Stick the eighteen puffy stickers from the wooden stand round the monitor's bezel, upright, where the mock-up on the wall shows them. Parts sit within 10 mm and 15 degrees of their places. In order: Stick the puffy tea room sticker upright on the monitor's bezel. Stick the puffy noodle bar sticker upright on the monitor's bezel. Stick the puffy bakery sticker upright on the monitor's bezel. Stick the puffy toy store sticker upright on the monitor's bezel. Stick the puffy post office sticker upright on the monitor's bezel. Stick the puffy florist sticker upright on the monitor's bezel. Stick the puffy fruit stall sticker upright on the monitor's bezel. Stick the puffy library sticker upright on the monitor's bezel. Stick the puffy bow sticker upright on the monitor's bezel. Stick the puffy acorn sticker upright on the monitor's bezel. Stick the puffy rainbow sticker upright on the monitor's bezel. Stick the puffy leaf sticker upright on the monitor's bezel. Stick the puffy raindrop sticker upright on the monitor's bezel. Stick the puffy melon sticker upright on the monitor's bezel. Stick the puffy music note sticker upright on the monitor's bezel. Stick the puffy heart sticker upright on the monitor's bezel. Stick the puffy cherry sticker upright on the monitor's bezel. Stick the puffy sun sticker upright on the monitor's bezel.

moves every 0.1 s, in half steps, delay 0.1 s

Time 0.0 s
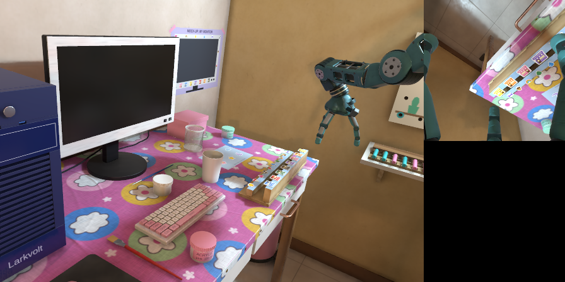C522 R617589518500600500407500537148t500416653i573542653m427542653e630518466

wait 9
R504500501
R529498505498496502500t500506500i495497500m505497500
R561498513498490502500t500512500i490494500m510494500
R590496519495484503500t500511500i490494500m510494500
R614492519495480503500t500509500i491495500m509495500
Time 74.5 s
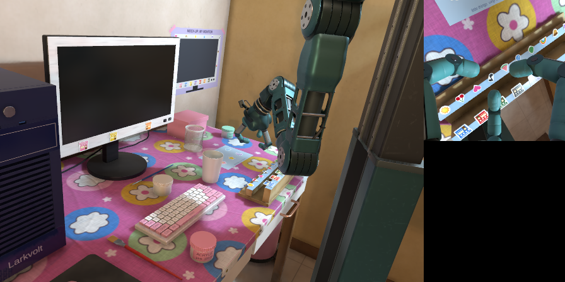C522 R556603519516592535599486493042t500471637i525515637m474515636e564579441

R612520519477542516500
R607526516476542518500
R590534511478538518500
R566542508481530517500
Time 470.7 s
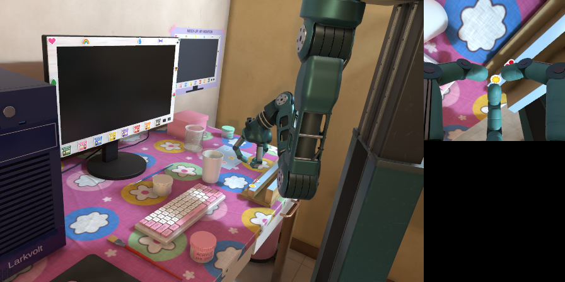C522 R548616492497600504592504462020t500482636i516509637m484509636e563591426

R528554493493524495500
R515546497497516495500
R504526499
R500508498500502498500
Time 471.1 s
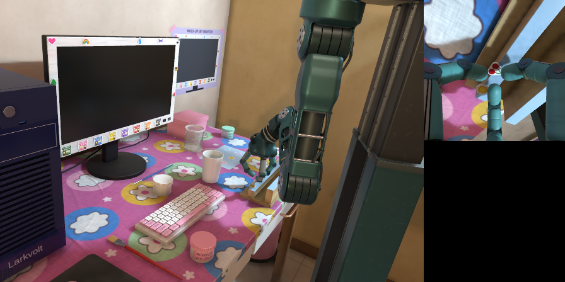C522 R552626491500600500587500450020t500482636i516509637m484509636e563591420

R500500500
hold
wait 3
R500498502
hold
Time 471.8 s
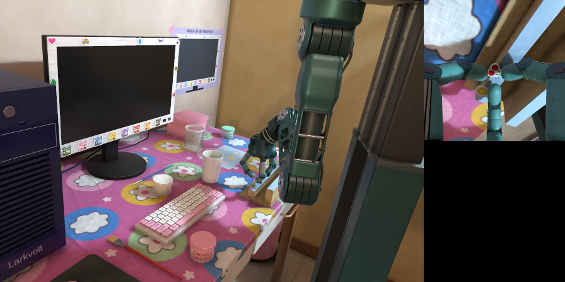C522 R552626491500600500587500450020t500482636i516509637m484509636e563591420

hold
hold
R502508498
R502516498
R502516500
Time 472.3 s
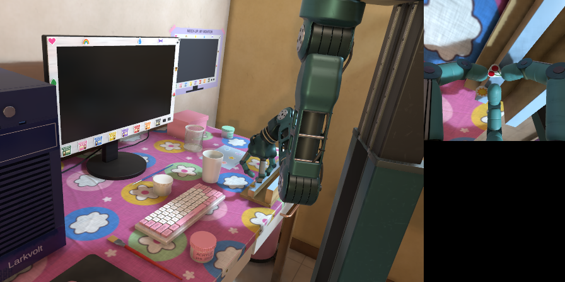C522 R552627491500600500587500450020t500482636i516509637m484509636e562590420

R502512500
R500506500
hold
hold
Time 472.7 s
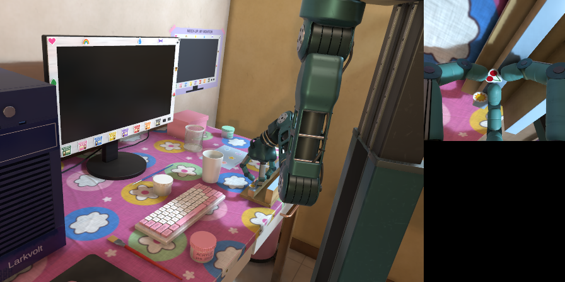C522 R552628491500600500587500450020t500482636i516509637m485509636e562590420

hold
R500498500
R500494500
R500496502
R500502502
hold
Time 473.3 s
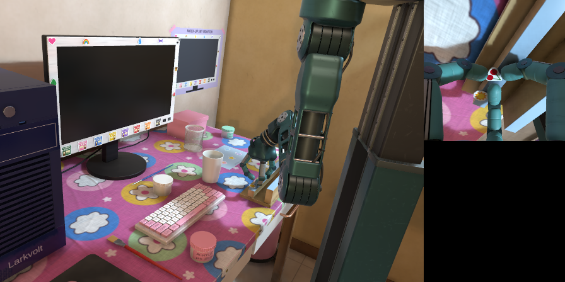C522 R552628492500600500587500450020t500482636i516509637m485509636e562590420

hold
hold
R500496500
hold
hold
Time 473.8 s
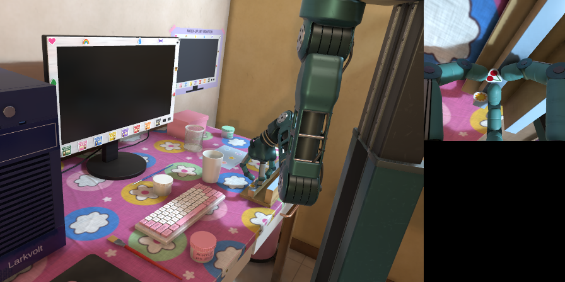C522 R552628492500600500587500450020t500482636i516509637m485509636e562590420

R500502500
hold
R500502498
hold
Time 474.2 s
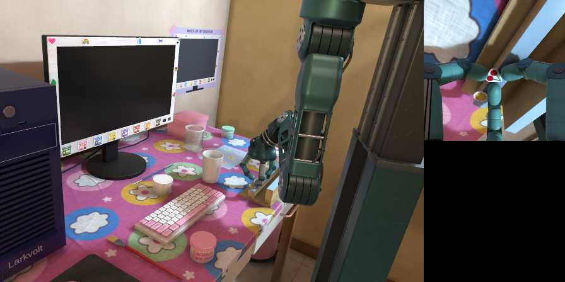C522 R552628492500600500587500450020t500482636i516509637m485509636e562590420

R500500500
Rt500503500i497498500m502499500
Rt500505500i495497500m504498500
Rt500505500m504498500
Rt500504500i495497499m504498500
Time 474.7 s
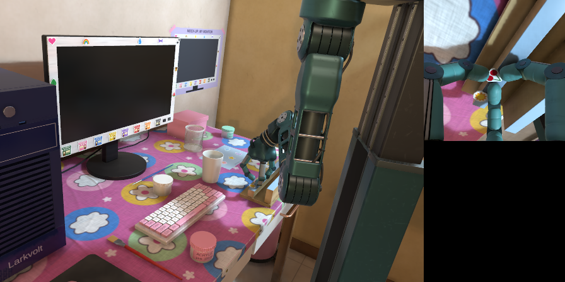C522 R552628491500600500587500450013t500485637i513507637m487508636e562590420

Rt500500499i499499499m500500499
Rt500502498i497498497m503498498
hold
Rm503498498
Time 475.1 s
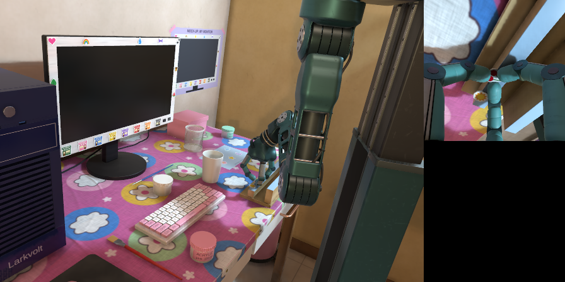C522 R552628491500600500587500450012t500485637i512507637m487507637e562590420

hold
hold
R500496500
R500488500
R495468505502492498500
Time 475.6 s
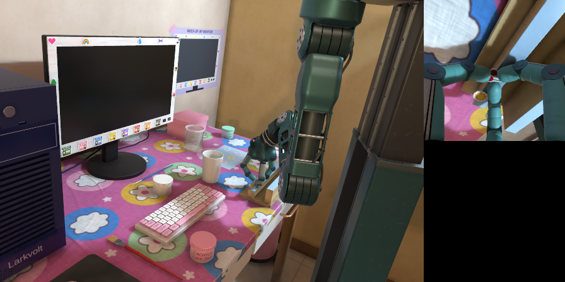C522 R552628491500600500587500450012t500485637i512507637m487507637e562590420

R490448510505482495500
R474434520510470492500
R456430528514460488500
R433436534518454489500
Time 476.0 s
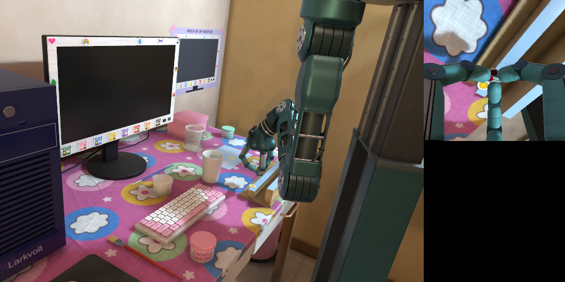C522 R548616495505600507594498465012t500485637i512507637m487507637e564592430

R416446535520454490500
R406456525522454490500
R400464514524452490500
R398470499528452491500
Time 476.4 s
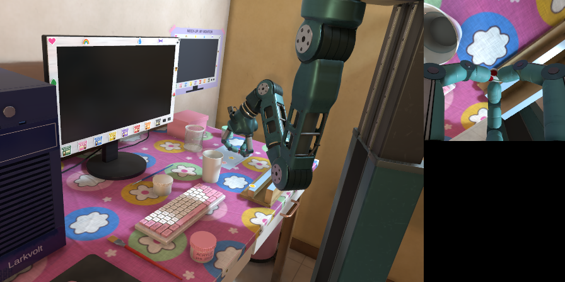C522 R530604502508596525600492499012t500485637i512507637m487507637e561592443

R401474488530454489500
R402478478530456489500
R404480472532456490500
R405482466534454490500
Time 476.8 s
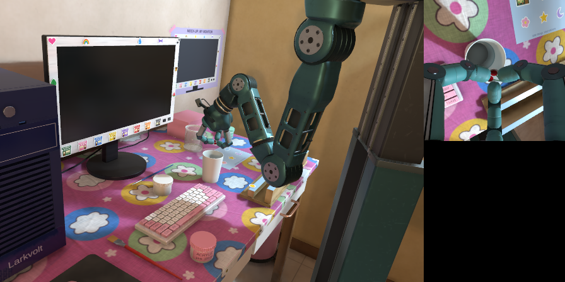C522 R508599499504587548593480529012t500485637i512507637m487507637e555591444

R405482462533456488500
R406480458532456490500
R407480454534456490500
R409482453534458490500
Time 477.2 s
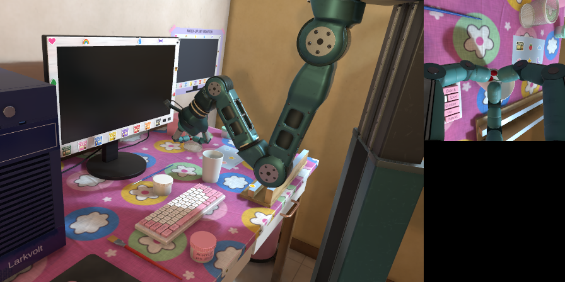C522 R487594492491572569577461551012t500485637i512507637m487507637e549591442

R410482451534460490500
R412482449536460490500
R414482447536460490500
R415482445537460489500
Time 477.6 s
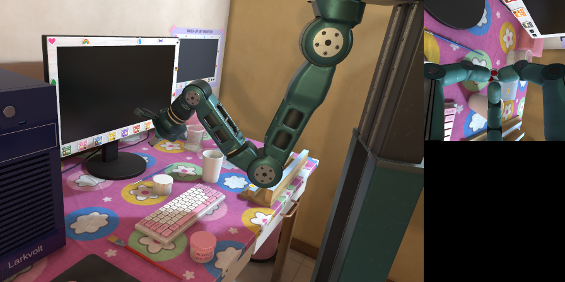C522 R467590481474553581556440557012t500485637i512507637m487507637e542589439

R415480445537460489500
R415482443536460490500
R415482443536462490500
R417480444538462491500
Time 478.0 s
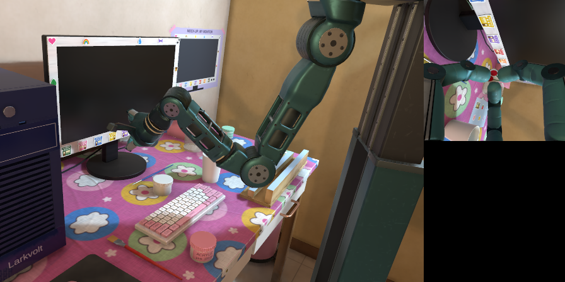C522 R447585469453532582534421551012t500485637i512507637m487507637e535587434

R417480444539462489500
R417482446541464489500i497499499m504498497
R416482448541464489500
R419484452538466491500
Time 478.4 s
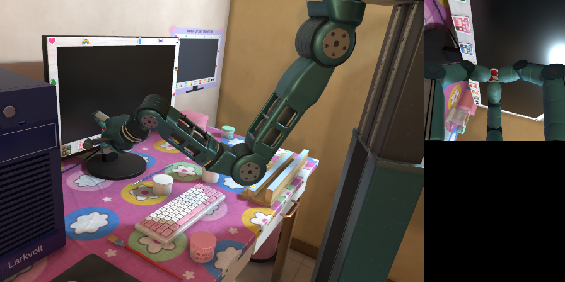C522 R428580457433513573515406531012t500485637i512507637m487507637e527584430

R421486463536468490500
R424490480532474492500
R431492497526480493500
R446496508520484493500
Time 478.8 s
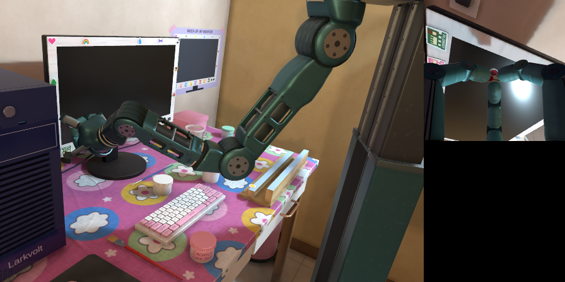C522 R410577450419501559505400507012t500485637i512507637m487507636e518579429

R459498511513488496500
R478498508
R493498503502498498500
hold
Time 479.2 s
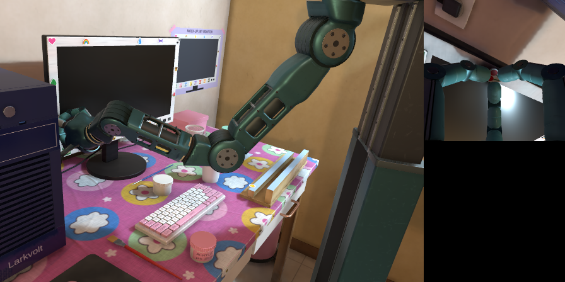C522 R403576451415498553502400499012t500485637i512507637m487507636e515577430

R502500500
hold
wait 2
R500502498
hold
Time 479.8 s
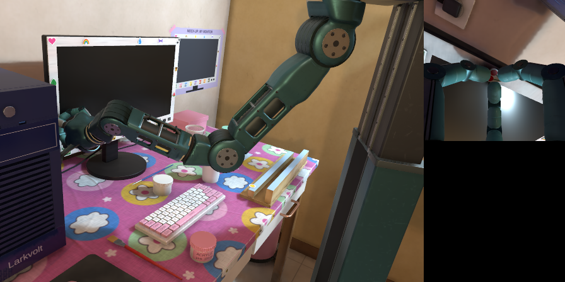C522 R403576451415498553501400499012t500485637i512507637m487507636e515577430

hold
hold
R497498504
R493498507
hold
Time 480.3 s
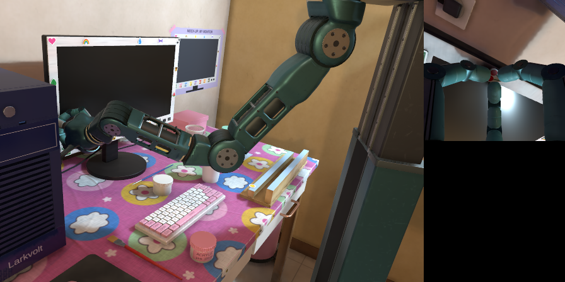C522 R403577452415498553501400499012t500485637i512507637m487507636e515576430

hold
Rt500501499i497498497m503498498
hold
Rt500502499i496498497m503498498
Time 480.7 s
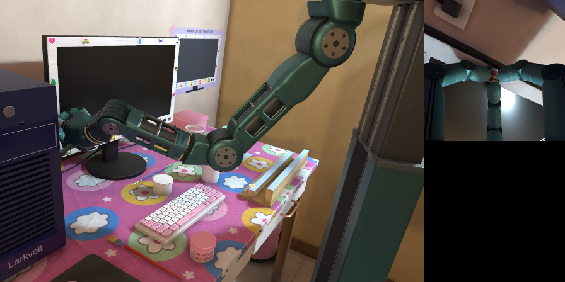C522 R402576452415498553501400499012t500485637i512507637m488507636e514576430

Rt500503498i496497497m504497497
Rm504497497
Rt500504498i495497497m505497497
hold
R495500503
R493500505t500504497
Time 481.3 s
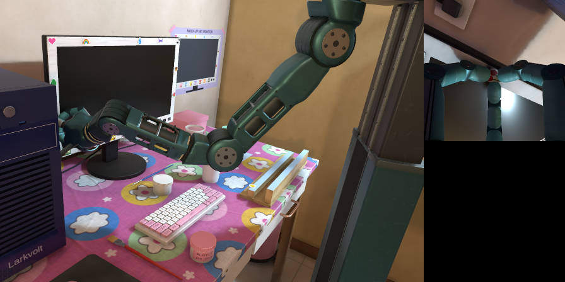C522 R402576452415498553501400499012t500485637i512507637m488507636e514576430

R493498505i495497496m505496496
Rt500505497i494496496m506496496
Rm506496496
Rm506496496
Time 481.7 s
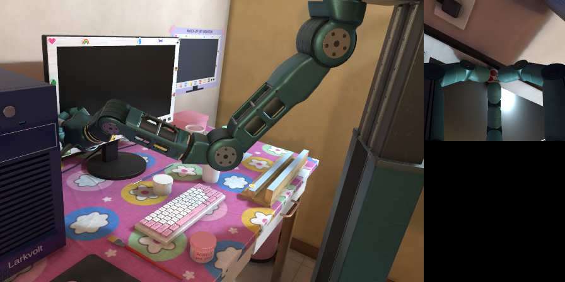C522 R402576452415499553501400499012t500485637i512507636m488507636e514576430

R498502502m506496496
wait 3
R498500500
hold
hold
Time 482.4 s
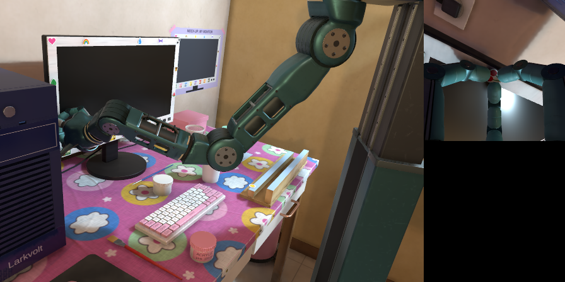C522 R402576452415498553501400499012t500485637i512507637m488507636e514576430

hold
R500500500
hold
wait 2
Rt500505496i494496496m506495496
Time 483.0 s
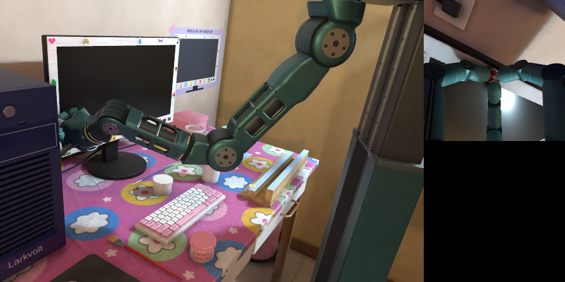C522 R402576452415498553501400499012t500485637i512507637m488507636e514576430

Rt500503498i497498498m503497498
Rt500501500i499500500m501500500
Rt500499500i501500500m499500500
Rt500498500i502501500m498501500
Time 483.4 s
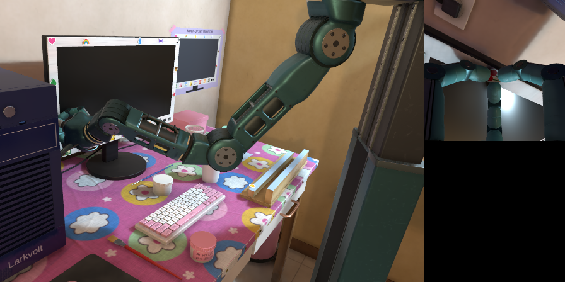C522 R402576452415498553501400499012t500485637i512507637m488507636e514576430

hold
R498500502t500499500m499500500
hold
R500498502
Rt500501500
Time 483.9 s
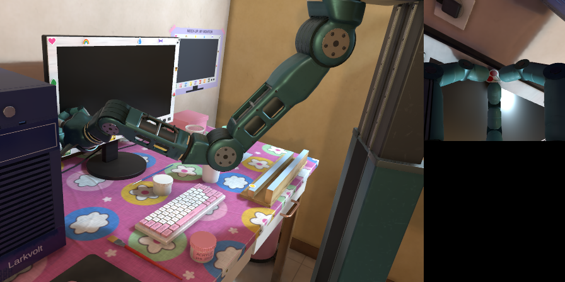C522 R402576452415498553501400499016t500483637i513508637m486508636e514576430

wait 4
R498500502i501500500
hold
Rt500499500
hold
hold
R498502502
hold
hold
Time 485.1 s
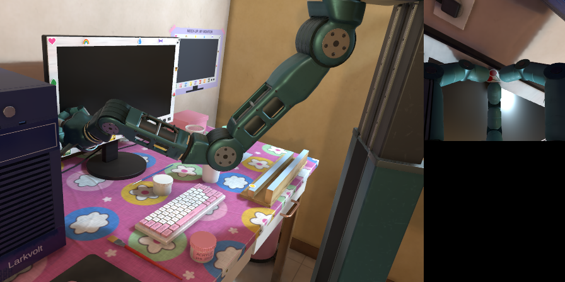C522 R402576452415498553501400499015t500484636i514508636m486508636e514576430

R498504502
Rt500499501
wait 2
R502504500t500494501i505503500m495503500
R511504496498500502500i506503500
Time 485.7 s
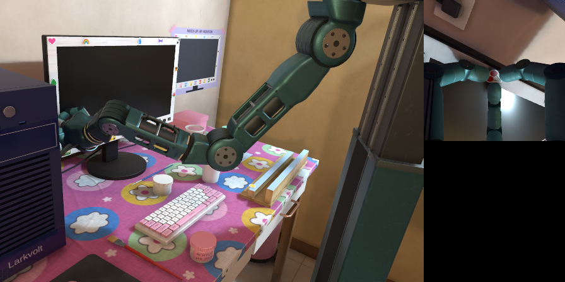C522 R402577452415498553501400499016t500484636i514508636m486508636e514576430

R530502489489504502500i504502500
R554504484479512504500t500500499i501500500m499501500
R575508492468520506500
R588512508458526506500
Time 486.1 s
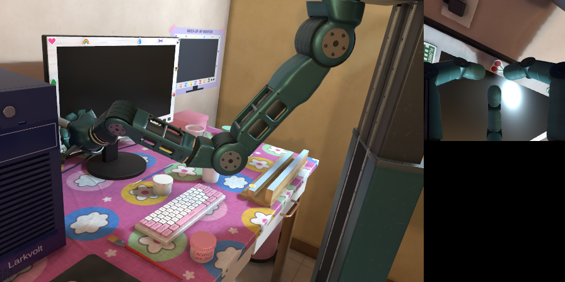C522 R410578450419503558504401510026t500479637i519511636m482511636e521580429

R590518529452530507500t500501500
R590522543450532507500
R589524549450534507500
R588524551450536507500
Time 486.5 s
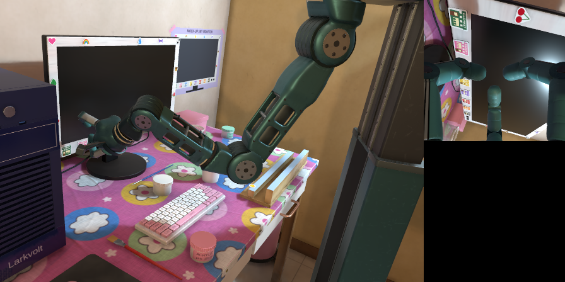C522 R430582457433522570515411542025t500480636i518510636m482511636e531585433

R586524551452536505500
R588524551452538505500
R589524549454538506500
R589524549454538506500
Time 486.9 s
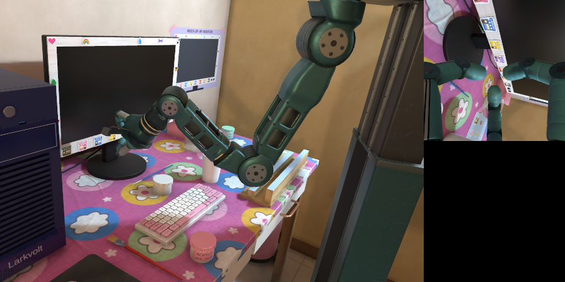C522 R450588468451546574534432565025t500480636i518510636m482511636e539589437

R590522549454540506500
R591522547454540506500
R592522543456540506500
R594522542456542506500
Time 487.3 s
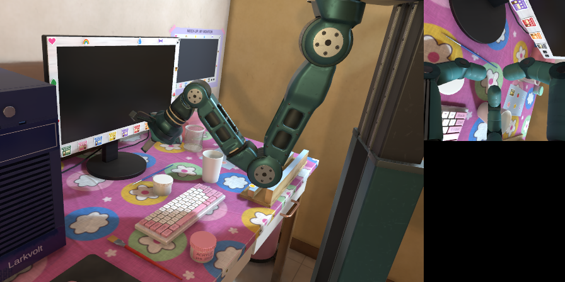C522 R471594478469569565557459571025t500480636i518510636m482511636e548591441

R594522540458542504500
R595520538458542504500
R595520534458544504500
R596522530458546504500
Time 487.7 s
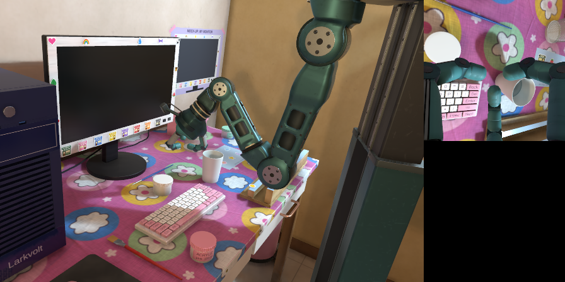C522 R492599485483587547579484559025t500480636i518510636m482511636e556592442

R597524526460546505500
R598526520463546503500
R601528513465548504500
R602530507467550502500
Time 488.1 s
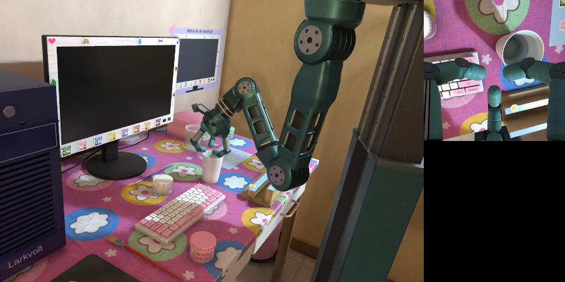C522 R514605490491597523595501531025t500480636i518510636m482511636e563592439

R602532497472552499500
R600536488476554498500
R589540480480554496500
R576544475485554495500
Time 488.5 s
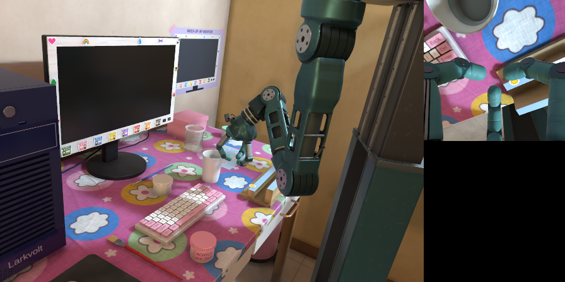C522 R536612488495600504599505491025t500480636i518510636m482511636e565592427

R553546477491548494500
R532548482495542495500
R519544487501534494500
R512534490503524494500
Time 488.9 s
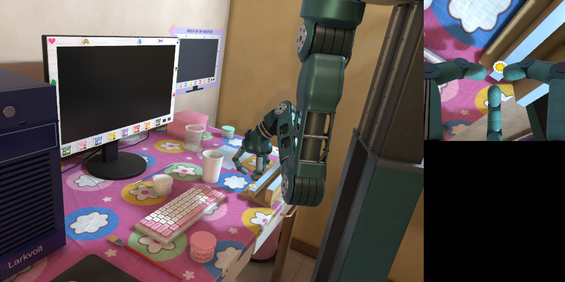C522 R546622483498600498590501457025t500480636i518510636m482511636e564589413

R507518495503512496500
hold
hold
hold
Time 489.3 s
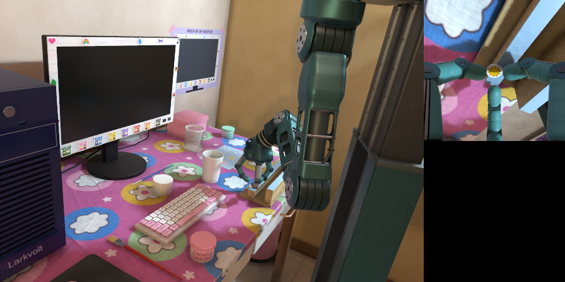C522 R547626482500600500586500450025t500480636i518510636m482511636e565588410

R500508500
R500518500
R500516502
R500510502
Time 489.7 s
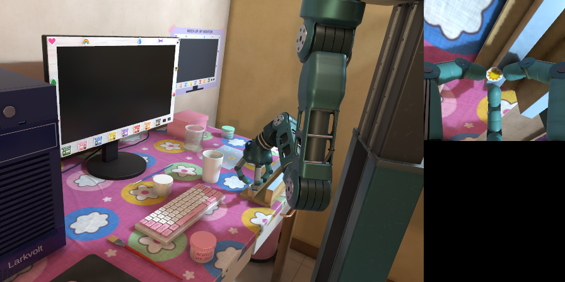C522 R547628482500600500587500450025t500480636i518510636m482511636e565588410

hold
R500502500
hold
Ri499500501m501500501
hold
R500498500
R500494500
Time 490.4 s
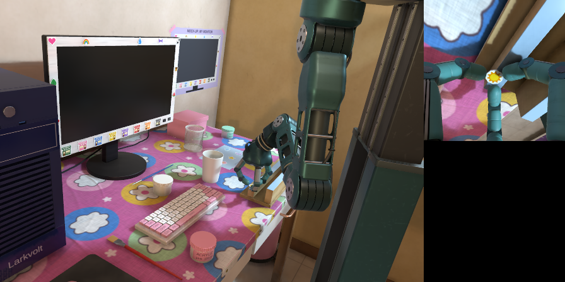C522 R547628482500600500587500450024t500480636i517510637m483510637e565588410

R500496500
R500502500
hold
hold
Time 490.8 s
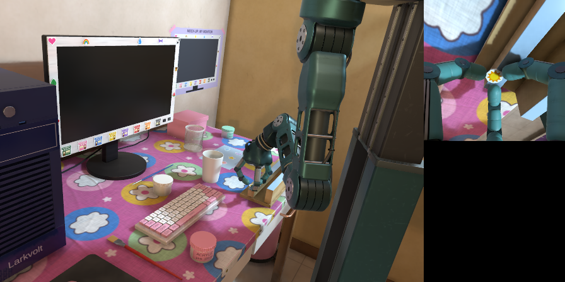C522 R547628482500600500587500450024t500480636i517510637m483510637e565588410

hold
R500498500
R500496500
R500498500
R500502500
hold
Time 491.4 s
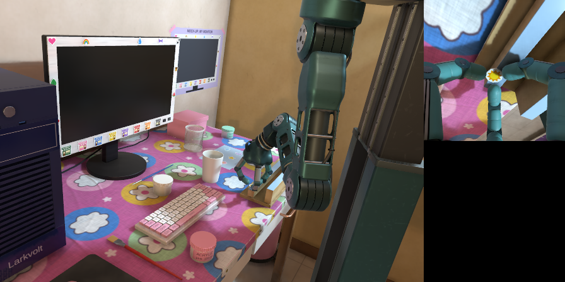C522 R547628482500600500587500450024t500480636i517510637m483510637e565588410

hold
hold
Rt500505500i495497500m505497500
hold
Ri495497499m505497499
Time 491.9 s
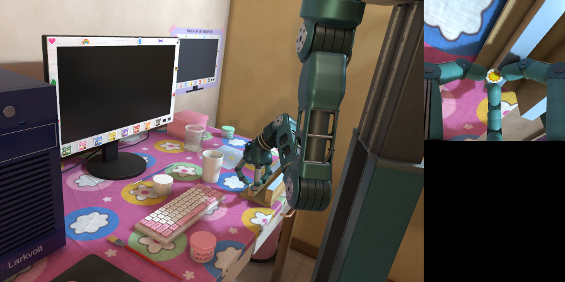C522 R547628482500600500587500450017t500483637i515508637m486508637e565588410

Rt500499500i499499499m501499499
Rt500501498i496498497m504498497
hold
hold
hold
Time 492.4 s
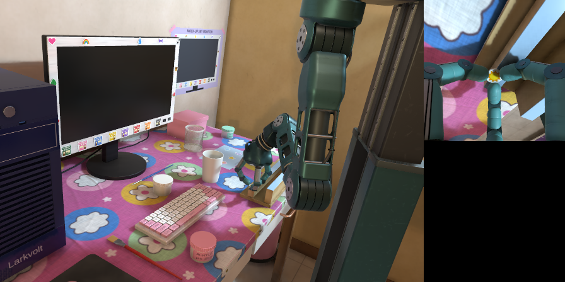C522 R547628482500600500587500450017t500483636i514508637m486508637e565588410

R500496500
R500490502500498500500
R497472507502488502500
R493454517502474502500
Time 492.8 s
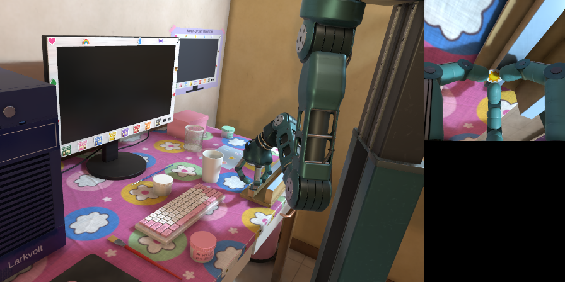C522 R547626482500600500587500451017t500483636i514508637m486508637e564588412

R482442531506460501500
R469436545514450501500
R451438554520448500500
R436444557525448498500
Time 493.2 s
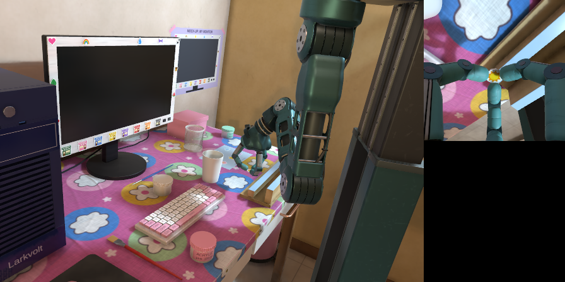C522 R542614490498600508598503481017t500483636i514508637m486508637e565592429

R423450553529450497500
R418452548531450496500
R413452539536452494500
R413454529538456493500
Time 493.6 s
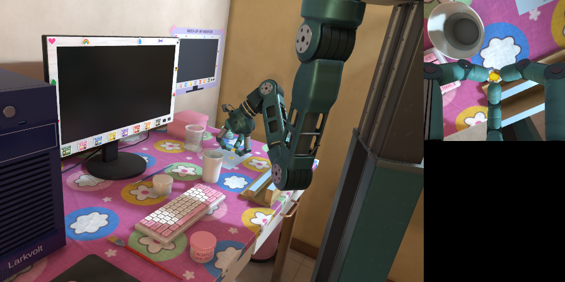C522 R525602502495596529598500520017t500483636i514508637m486508637e561592445

R412454522542458492500
R415452517545460490500
R417448509545460490500
R416446505544460492500
